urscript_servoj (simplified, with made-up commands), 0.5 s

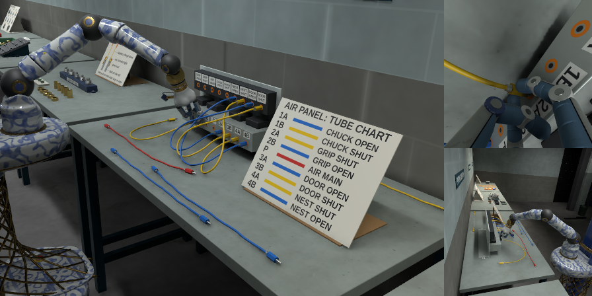R joints 7 51 -42 79 59 51 -66, 630 -290 77, 40 -1 -92, 92 0 40, 17, tips 0 28 101, 11 -1 143, -11 -1 143. Torso joints 523. Base. Camera -287 -1720 609, 56 75 -36, 81 -59 2
servoj([0.1142, 0.8853, -0.7305, 1.3791, 1.0267, 0.8914, -1.1552])
rq_move(224)
set_thumb([0.000, 0.028, 0.101])
set_index([0.011, -0.001, 0.143])
set_middle([-0.011, -0.001, 0.143])
set_torso([0.523])
set_base([0.000, 0.000, 0.0000])

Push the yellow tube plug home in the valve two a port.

servoj([0.1145, 0.8824, -0.7301, 1.3817, 1.0282, 0.8899, -1.1583])
rq_move(196)
set_index([0.019, 0.008, 0.145])
set_middle([-0.020, 0.008, 0.145])
set_base([0.000, 0.000, -0.0001])
